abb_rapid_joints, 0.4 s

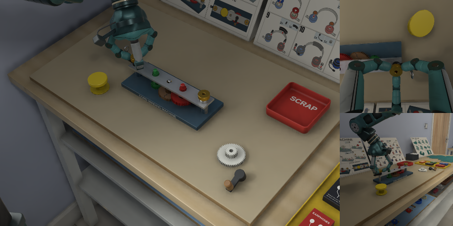R joints 16 42 32 -25 -105 -38, 491 -166 77, 0 -1 -100, 92 38 0, 25, tips 0 -21 137, 18 11 136, -17 10 136. Torso joints 813. Base. Camera -441 -454 894, 67 16 -72, 13 -99 -9
MoveAbsJ [16.0,41.8,31.6,-24.8,-105.1,-37.9], vmax, fine, tool0;
g_MoveTo 25.0;
Set_thumb [0.0,-21.4,136.5];
Set_index [18.3,10.6,136.2];
Set_middle [-17.2,10.0,135.7];
Set_torso [812.9];
Set_base [0.0,0.0,0.0];

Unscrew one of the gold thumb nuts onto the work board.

MoveAbsJ [13.3,31.2,52.0,-37.3,-97.8,-69.0], vmax, fine, tool0;
g_MoveTo 6.7;
Set_thumb [0.0,-14.9,132.7];
Set_index [9.0,5.8,130.2];
Set_middle [-8.6,5.0,130.7];
